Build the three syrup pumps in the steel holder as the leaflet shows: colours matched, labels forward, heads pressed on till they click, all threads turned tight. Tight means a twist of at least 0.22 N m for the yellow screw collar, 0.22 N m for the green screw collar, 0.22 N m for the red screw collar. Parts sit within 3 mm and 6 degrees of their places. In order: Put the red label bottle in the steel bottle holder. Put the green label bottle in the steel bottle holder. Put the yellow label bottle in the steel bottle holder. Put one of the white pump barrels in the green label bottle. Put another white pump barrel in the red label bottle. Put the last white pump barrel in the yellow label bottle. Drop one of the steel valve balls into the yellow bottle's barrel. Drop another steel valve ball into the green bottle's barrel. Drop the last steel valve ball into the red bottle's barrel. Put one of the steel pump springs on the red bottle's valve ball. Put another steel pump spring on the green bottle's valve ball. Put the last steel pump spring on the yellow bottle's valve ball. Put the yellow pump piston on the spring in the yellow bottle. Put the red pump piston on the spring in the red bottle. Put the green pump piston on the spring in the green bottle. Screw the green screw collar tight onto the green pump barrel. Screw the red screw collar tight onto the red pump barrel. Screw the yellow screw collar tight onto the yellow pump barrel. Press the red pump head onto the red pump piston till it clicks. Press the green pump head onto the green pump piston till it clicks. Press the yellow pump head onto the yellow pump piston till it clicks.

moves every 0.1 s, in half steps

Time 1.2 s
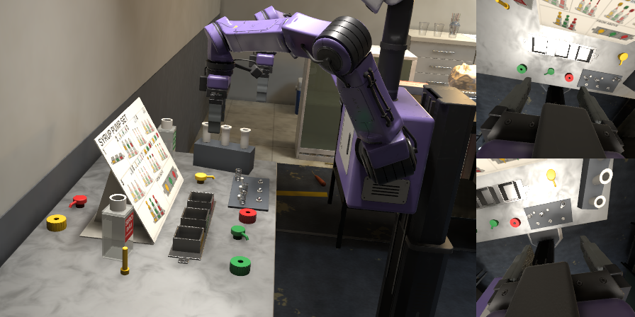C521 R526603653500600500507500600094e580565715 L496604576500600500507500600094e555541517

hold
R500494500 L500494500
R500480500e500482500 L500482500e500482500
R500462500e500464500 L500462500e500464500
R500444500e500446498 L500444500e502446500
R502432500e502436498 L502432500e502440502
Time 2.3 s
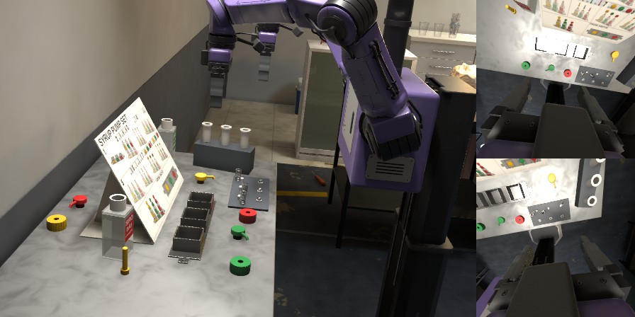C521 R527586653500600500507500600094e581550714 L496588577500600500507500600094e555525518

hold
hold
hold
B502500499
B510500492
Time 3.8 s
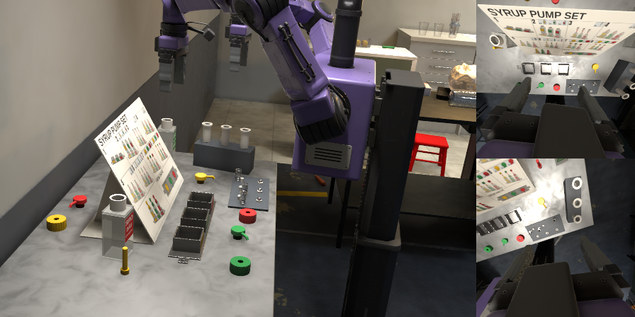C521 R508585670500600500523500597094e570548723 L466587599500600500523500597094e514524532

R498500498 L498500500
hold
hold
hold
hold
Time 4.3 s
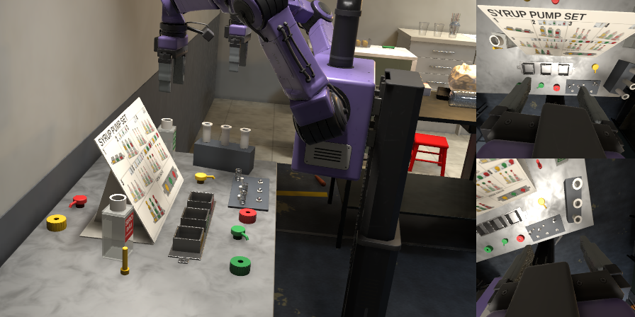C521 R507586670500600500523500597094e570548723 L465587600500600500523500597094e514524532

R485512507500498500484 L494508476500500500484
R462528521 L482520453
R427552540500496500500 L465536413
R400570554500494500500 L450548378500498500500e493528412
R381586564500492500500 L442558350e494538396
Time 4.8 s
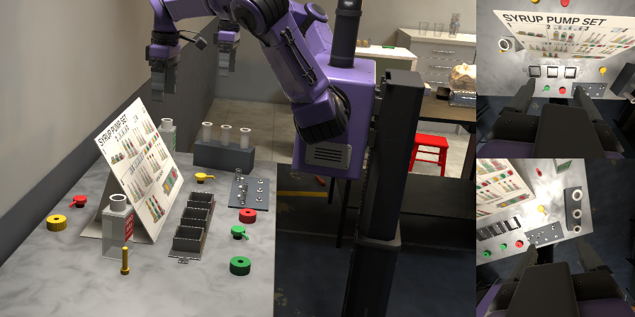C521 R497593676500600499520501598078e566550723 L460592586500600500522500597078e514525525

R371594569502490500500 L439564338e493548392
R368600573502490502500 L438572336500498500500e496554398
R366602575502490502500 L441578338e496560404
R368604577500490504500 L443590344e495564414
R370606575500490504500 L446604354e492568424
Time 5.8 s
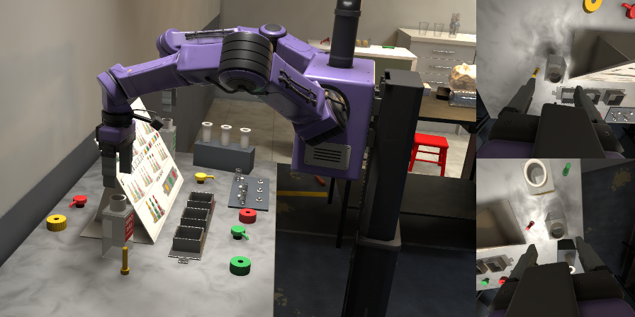C521 R452631700501600500508500600078e535568714 L442631540500600500521499598078e509548496

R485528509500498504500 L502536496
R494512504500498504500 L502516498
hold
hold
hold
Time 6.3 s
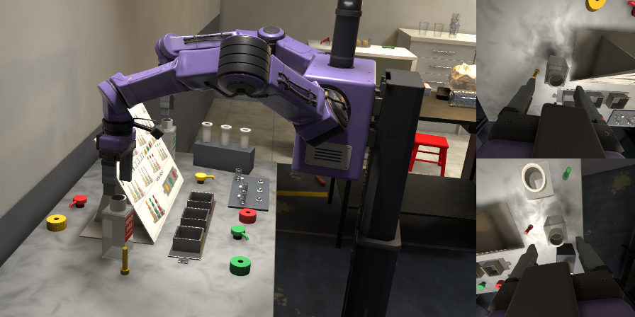C521 R451634701500600500507500600078e534570714 L442634540500600500520500598078e508549496

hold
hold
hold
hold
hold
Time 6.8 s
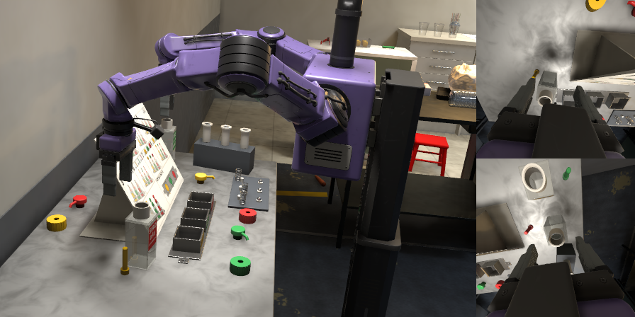C521 R451634701500600500507500600078e534570714 L442634540500600500520500598078e508549496

L508486497
L517472493
L537456485500502500500
L554454476
L566478471e558508447
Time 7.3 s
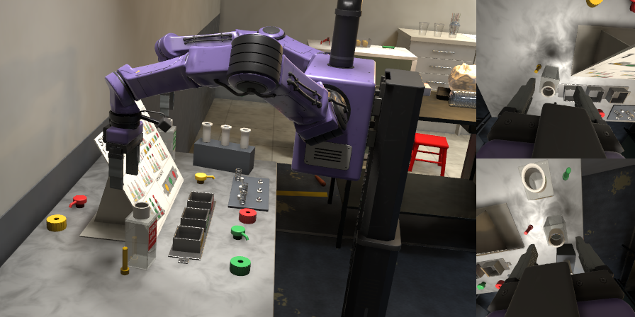C521 R451634701500600500507500600078e534570714 L448628537499600500521500598078e513548492

L566508471500502498500e550524448
L552534478500502498500
L535542485
L519534492
L510522497
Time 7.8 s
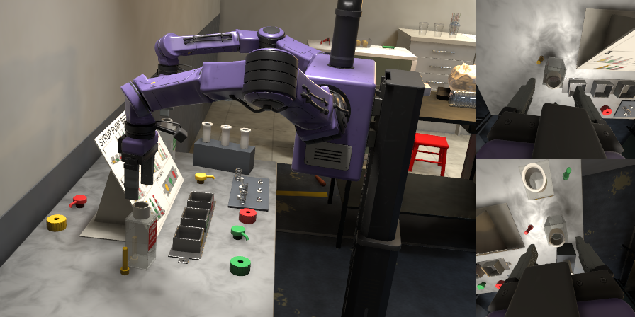C521 R451634701500600500507500600078e534570714 L456633534500600500522500598078e519552485

hold
hold
hold
hold
L504514498500502500500
L505530494
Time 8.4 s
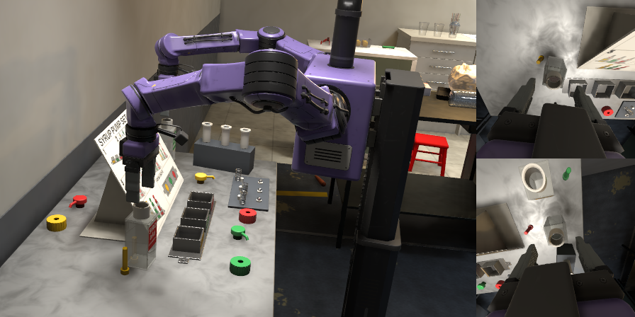C521 R451634701500600500507500600078e534570714 L457635534500600500522500597078e519553484

L507554493
L505568494e487526493
L506576496e482528497
L504574498e480526500
L502562500e482520501
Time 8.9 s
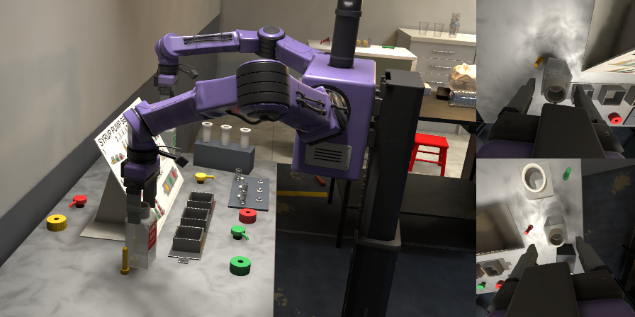C521 R451634701500600500507500600078e534570714 L458648533500600500523500597078e517557484

L500548500
L500528500
L500514500
hold
hold
hold
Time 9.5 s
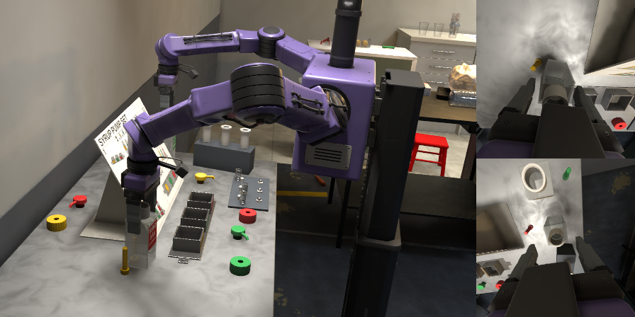C521 R451634701500600500507500600078e534570714 L458653533500600500523500597078e514559484

L500500500500500500460
L500500500500500500460
L500500500500500500460
L500500500500500500490
L500496500500500500490
L500476500500500500490
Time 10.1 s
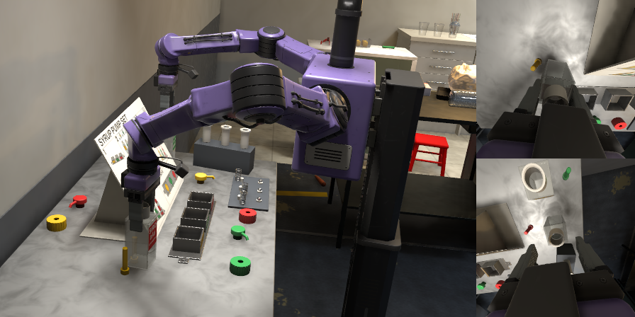C521 R451634701500600500507500600078e534570714 L458653533500600500523500597055e514559484

L502450504
L518418527e524468500
L537396555500498500500e525452510
L558396594498494500500e514434529
L570410623498492500500e498420552
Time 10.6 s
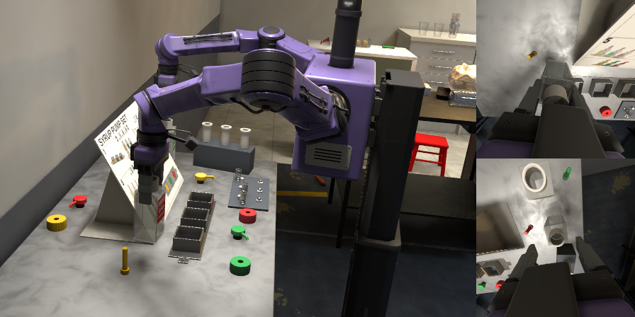C521 R451634701500600500507500600078e534570714 L463637541499600500521500598055e518552485

L576434648498490498500e478414578
L575454662500490498500e466416599
L572476671502488498500e455424618
L568492675502488500500e449434635
L565510677502488500500e444448649
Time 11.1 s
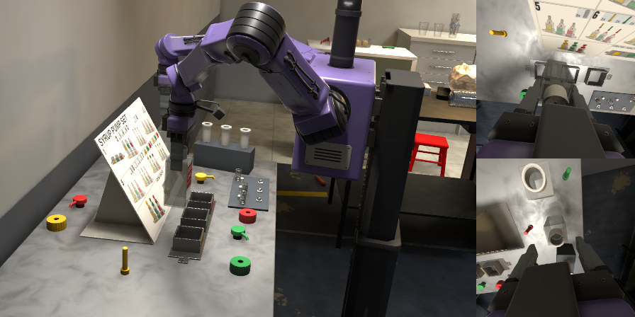C521 R451634701500600500507500600078e534570714 L476629572499600499514501599055e512536504

L561524680502490500500e445464661
L559536678504490498500e450480669
L556544670504490498500e459496666
L546540643e469506639
L533532610e478512604
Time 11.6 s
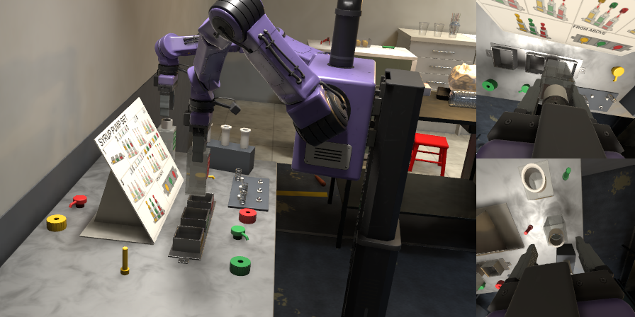C521 R451634701500600500507500600078e534570714 L486636604500600499507501600055e503532536

L520520569
L509512537
L505506518
hold
hold
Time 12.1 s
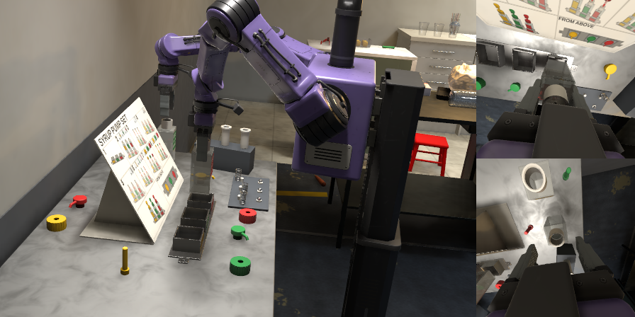C521 R451634701500600500507500600078e534570714 L487638610500600500507500600055e501533544

hold
hold
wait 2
Le478524480
Le457550461
Le439574445
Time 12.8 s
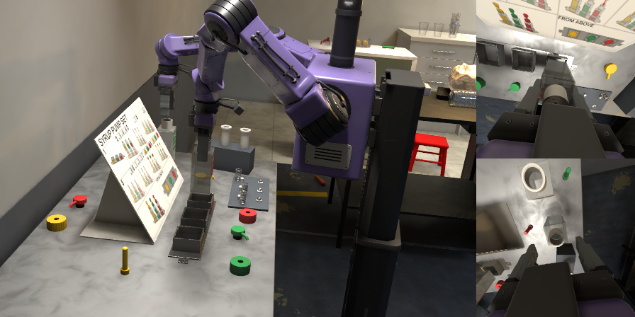C521 R451634701500600500507500600078e534570714 L488638611500600500507500600055e499536542

Le437588441
Le439598445
Le444608450
Le450612456
Le459612463
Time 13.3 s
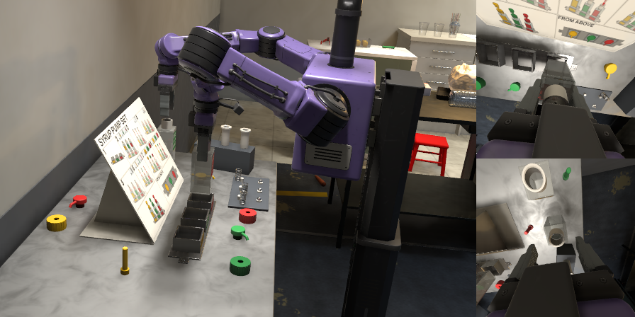C521 R451634701500600500507500600078e534570714 L488638610500600500507500600055e487554532

Le467610469
Le478584482
hold
hold
hold
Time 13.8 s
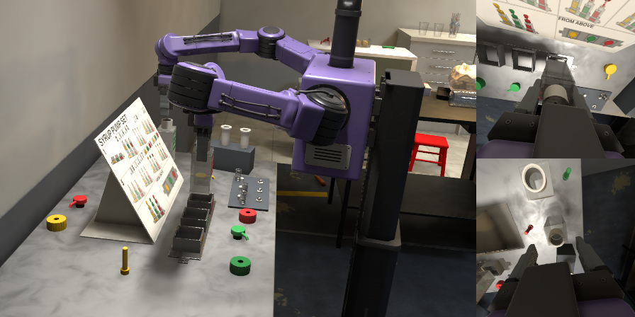C521 R451634701500600500507500600078e534570714 L487638610500600500507500600055e483569528

hold
hold
R502522500 L502514500
R504546502 L502528500
R506576503e497536506 L502540500
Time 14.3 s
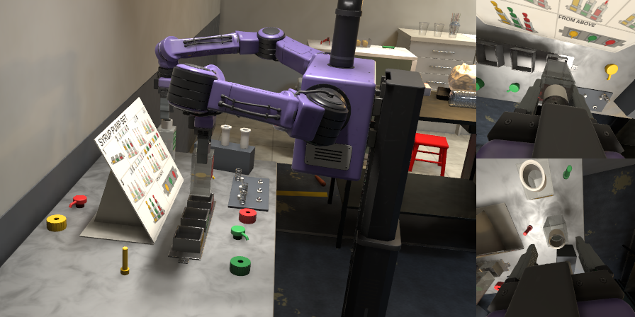C521 R451638701500600500507500600078e534571714 L488640610500600500507500600055e483570528

R504590504 L500544500
R502586502 L500546500e494530502
R500568500 L500546500e494534502
R500542500 L500544500
R500522500 L502540500
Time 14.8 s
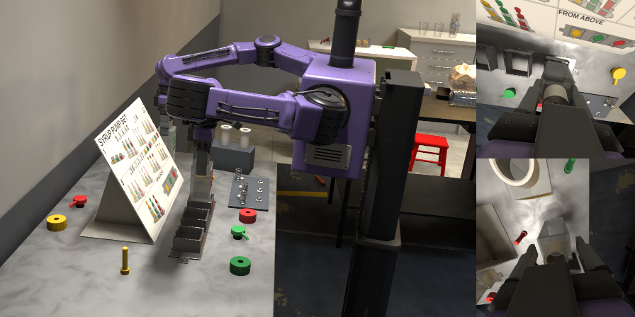C521 R451651701500600500507500600078e532578714 L488649610500600500507500600055e482575529

L502528500
hold
hold
hold
R500498498500502500460 L500500498500500500518
R500498500500502500460
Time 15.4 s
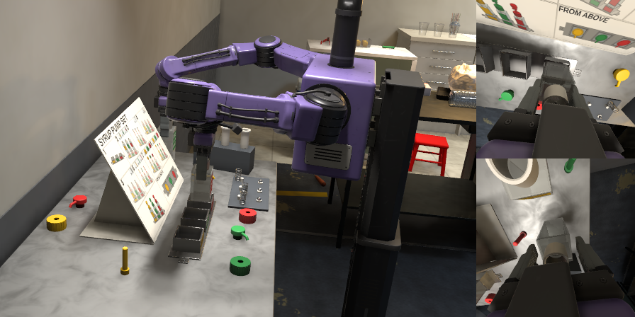C521 R452652701500600500507500600068e532578714 L488652610500600500507500600057e482577529

R500498500500500500460
R500500500500500500490 L500500500
R500496500500500500490 L500496500
R500478500500500500490 L500478500
R504452496 L500454500
R518418478 L500412500e509450489
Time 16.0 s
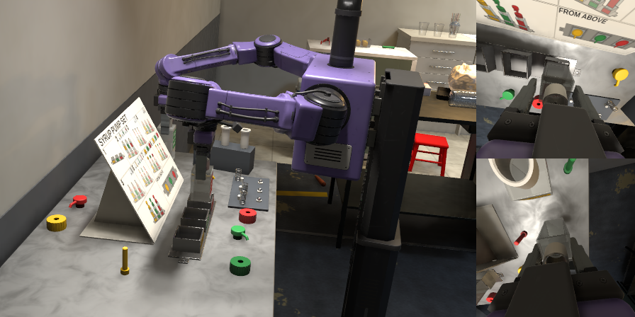C521 R451650701500600500508500600056e533577714 L487649610500600500507500600073e482575529

R536392455 L500382496e515436483
R554384423 L498374472e521438462
R566390394e533442511 L493386442e529448433
R568404370e522444498 L486408401e540464398
R564414352e507444485 L481424369e556482369
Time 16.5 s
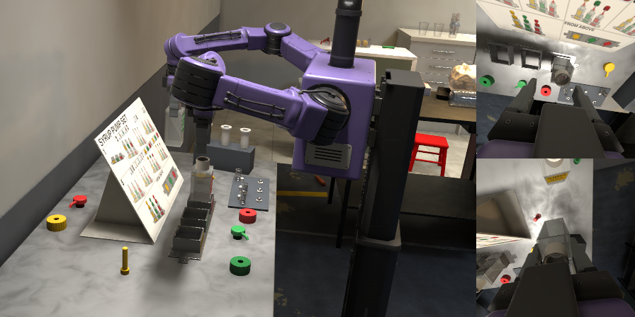C521 R460630687499600500508500600056e539566717 L487628604500600500507500600073e486565520

R555424343e489442469 L479438345e570498352
R549430335e476442456 L482450335e586514348
R540436332e465442441 L490460328e600528351
R534442329e458444427 L496470326e613542358
R528446327e453446414 L504478325
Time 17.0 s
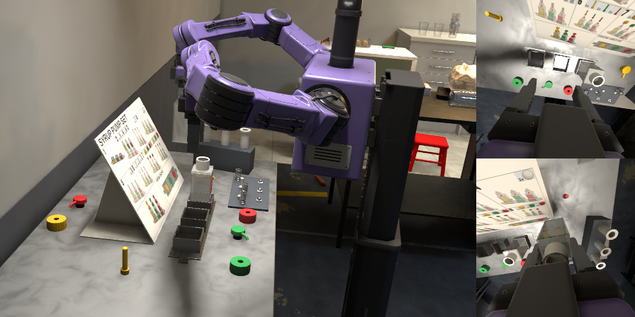C521 R469616656500600500508500600056e535555708 L483618573499600501507499600073e503567491

R524450325e450450402 L510486325
R520456324e449456392 L516490324
R518462324e450462384 L520492324
R518474322e454470375 L520494326
R520484322e457478369 L515496334
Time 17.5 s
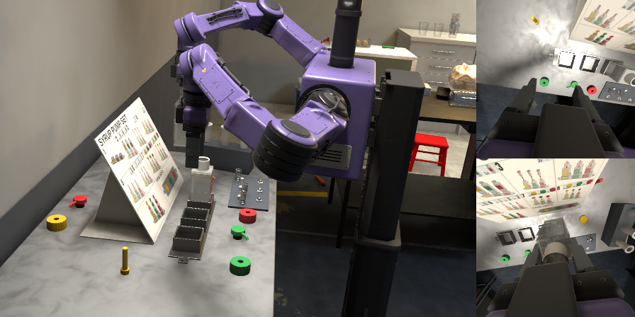C521 R473608622500600501508499600056e525546688 L486615540499600501507499600073e531582471

R524502321e463490365 L509502361
R528520325e467504366 L503506393
R535554343e470518378 L501506434
R541588364498498500500e471532396
R544620402e472544426 L499502488
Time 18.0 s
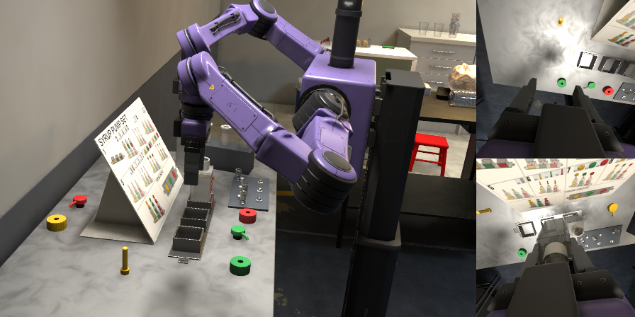C521 R479613590500600501508499600056e519547663 L487616519500600501507499600073e546592468

R543638440e474548454
R536626473e478546480
R526600494e483536493
R514564503e488524501
R506536503
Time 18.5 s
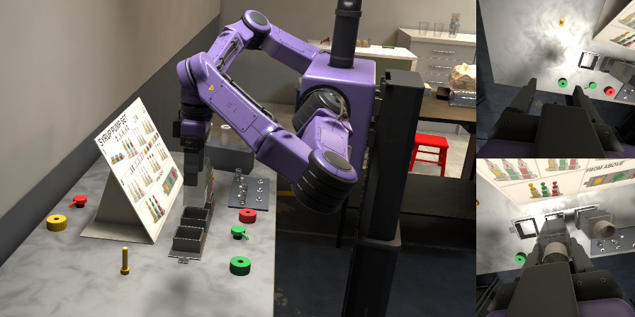C521 R485635583500600500507500600056e515555657 L486616519500600500507500600073e546592468

hold
hold
hold
hold
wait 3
R502514502
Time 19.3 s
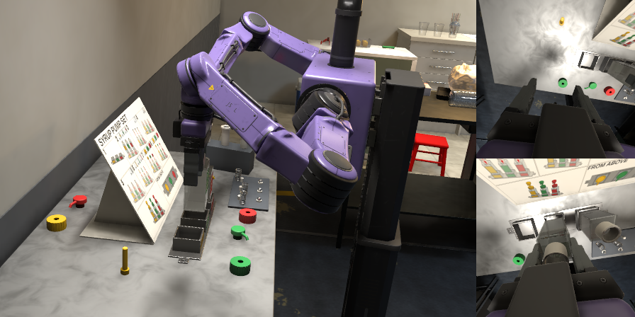C521 R485637583500600500507500600056e514555657 L487616519500600500507500600073e546592468

R502528502
R502542502
R502544502
R500546502e492524495
R500546500e492526495
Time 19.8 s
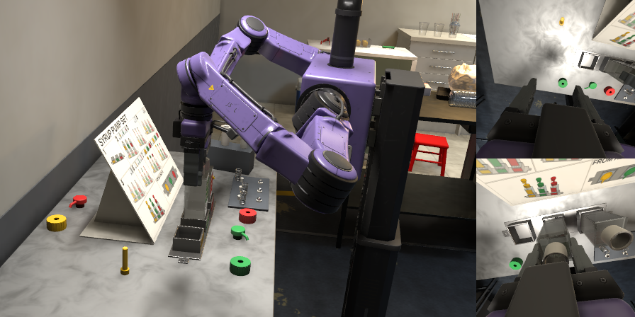C521 R486645583500600500507500600056e513558656 L487616519500600500507500600073e546592468

R500544500e492526495
R500540500e494520495
R500528502e496512496
Re498506498
hold
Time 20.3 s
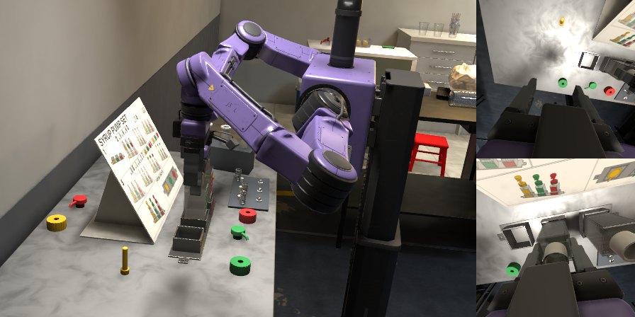C521 R486651583500600500507500600056e512562655 L487616519500600500507500600073e546592468

hold
L500500500
hold
hold
R500502500500502500518
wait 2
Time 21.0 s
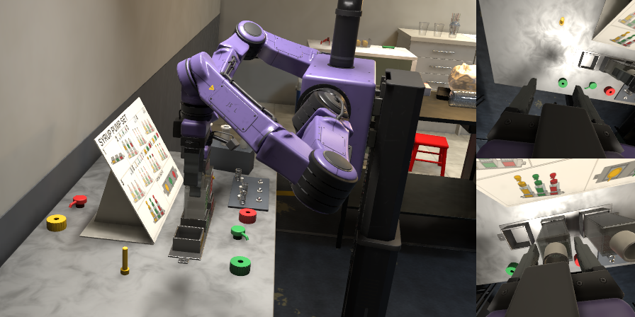C521 R486651583500600500507500600074e512562655 L487616519500600500507500600073e546592468

R500500500500500500500
R500486500
R500464500
R500428500e511468513
R500390500e517452517
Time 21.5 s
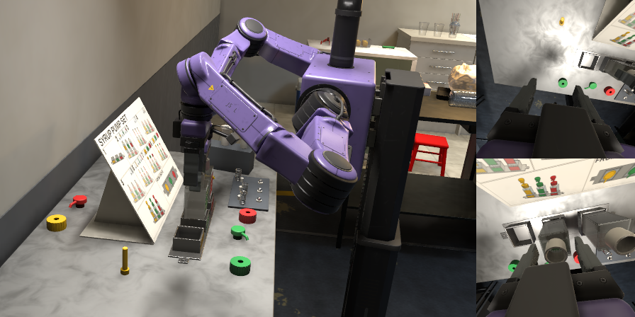C521 R486647583500600500507500600074e513559655 L486616519500600500507500600073e546592468

R504378520e523442536
R511390557e527440566
R518416601e534444602
R522436641e543454633
R524450667e555464652
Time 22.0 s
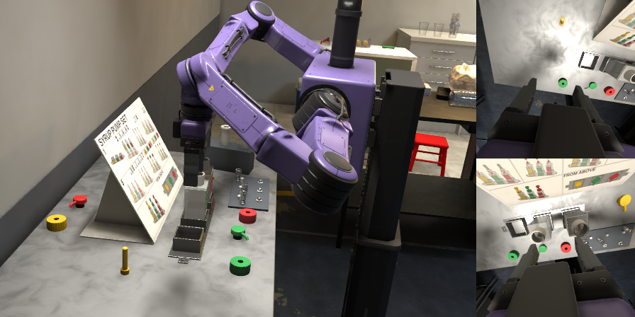C521 R488627598499600500507501600074e518549669 L487616519500600500507500600073e546592468

R525460679e565478659
R525468685e577490658
R525474685e589502653
R523480687e598516644
R521484687e607528636
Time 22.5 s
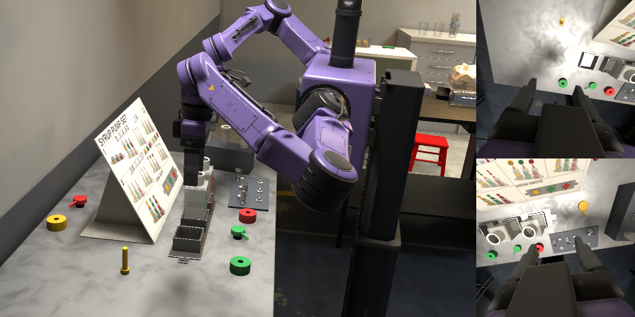C521 R492620633499600499507501600074e533547700 L487616519500600500507500600073e546592468

R519490687e613540625
R517494687e615550611
R515500687e618558599
R513504688e615566583
R511506688e612570569
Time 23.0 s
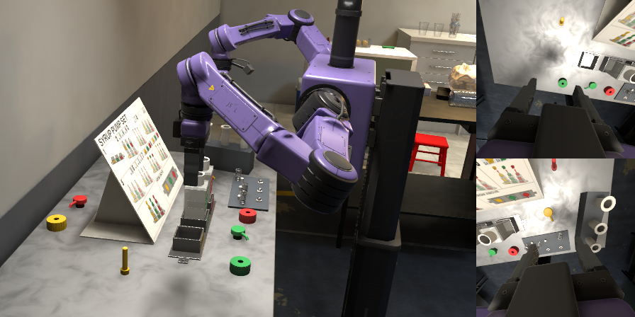C521 R494619669499600499507501600074e556556723 L487616519500600500507500600073e546592468

R511510688e605572556
R509512688e594570542
R509516688e583566531
R510516690e572560522
R508518690e559552515
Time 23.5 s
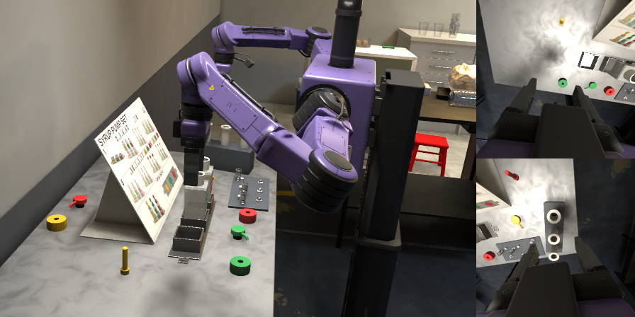C521 R496621705499600499507501600074e574570731 L487616519500600500507500600073e546592468

R508518690
R508518690
R505520688
R503522686
R500526667
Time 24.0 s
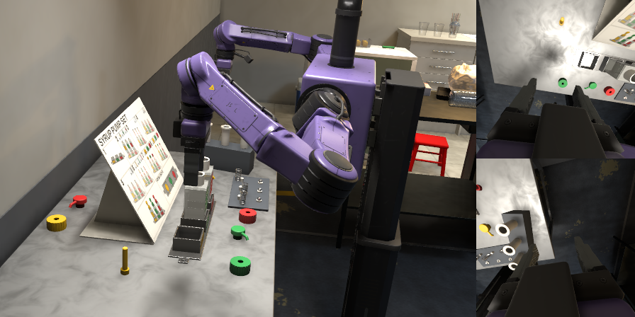C521 R496625740500600499507501600074e580575733 L487616519500600500507500600073e546592468

R497524637
R496520595
R496512554
hold
hold
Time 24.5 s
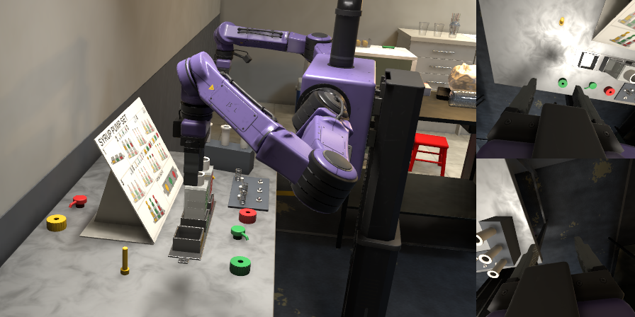C521 R496628755500600500508500600074e576574732 L487616519500600500507500600073e546592468

hold
hold
B500500501
B501500508
B502500521
L500500498 B502500537
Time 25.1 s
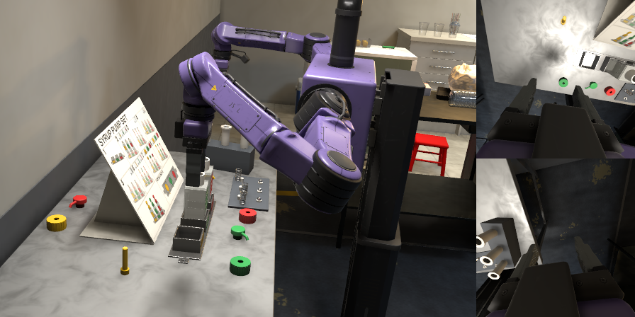C521 R492628754500600500505500600074e573574732 L488616517500600500505500600073e549592468

R496500496 B503500550
L502500496 B504500562
B505500571
R498500498 B505500576
L502500498 B505500578
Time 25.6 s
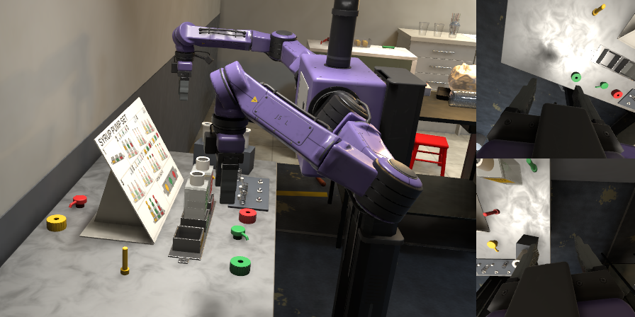C521 R457628730500600500483500599074e541574727 L506616498500600500483500599073e576592463

B504500577
B504500572
B504500564
L500500502 B503500553
B502500540
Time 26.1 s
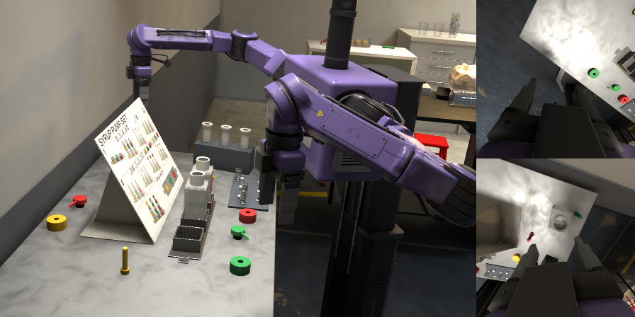C521 R427628696500600500460500592074e509574713 L530616482500600500460500592073e606592466

R502500504 L498500502 B501500525
hold
R502500506 L498500502
hold
hold
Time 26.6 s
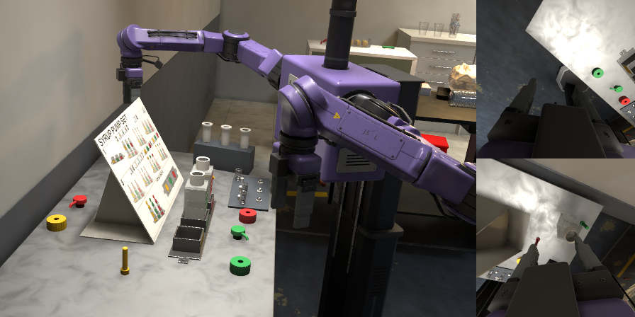C521 R423628689500600500456500590074e504574710 L534616480500600500456500590073e611592467

hold
hold
hold
hold
R497504512500514500505
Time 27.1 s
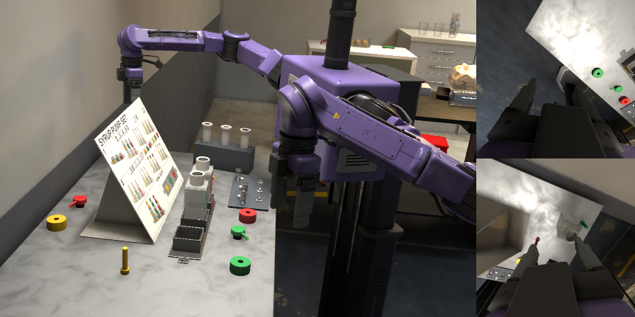C521 R423628690500600500456500590077e504574710 L534616480500600500456500590073e611592467

R494508523500530500500
R489514541500556500500
R486522553500572500500
R488526549500572500500
R491528537500560500500
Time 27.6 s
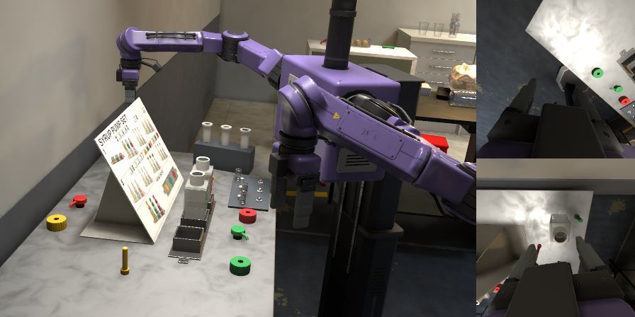C521 R421631697500600500493500600079e504574710 L534616480500600500456500590073e611592467

R496522520500538500500
R497514508500522500500
hold
R500502500
hold
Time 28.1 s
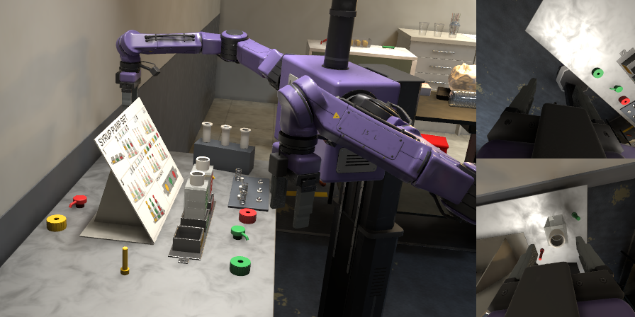C521 R420634699500600500506500600079e503575709 L534616480500600500456500590073e611592467

hold
hold
R502514502500502500500
R504530502500504500500
R506554503
R506568503500504500500
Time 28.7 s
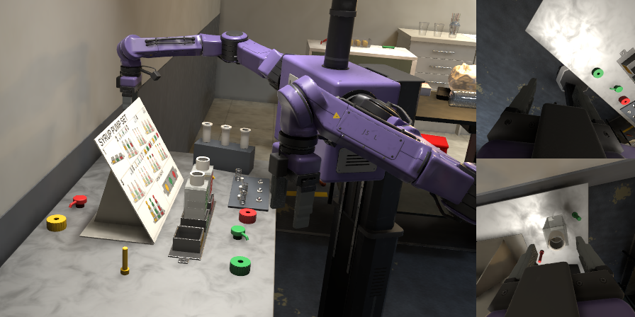C521 R421639699500600500508500600079e504575710 L534616480500600500456500590073e611592467

R504576502
R502572502
R502562500
R500546500
R500530500
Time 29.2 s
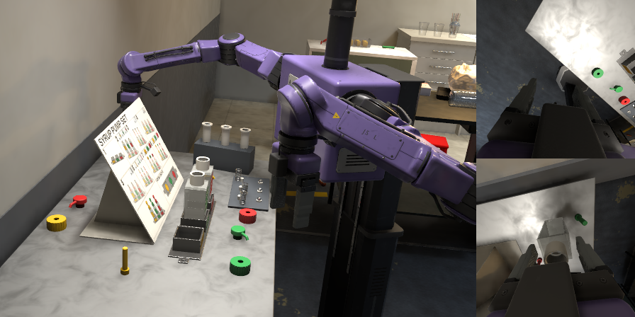C521 R421651699500600500509500600079e502577709 L534616480500600500456500590073e611592467

R500514500
hold
hold
hold
R500500500500500500460
R500500500500500500460
